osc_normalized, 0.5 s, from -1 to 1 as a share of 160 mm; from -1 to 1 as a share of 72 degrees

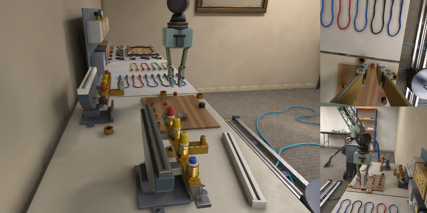R 881 -346 70, 0 0 -100, -100 0 0, 24. Base. Camera 1117 659 379, -15 -91 -39, -99 16 1

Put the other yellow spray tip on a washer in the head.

[0.008, 0.006, -0.078, 0.000, 0.000, 0.000, 0.73, 0.000, 0.000, 0.000]
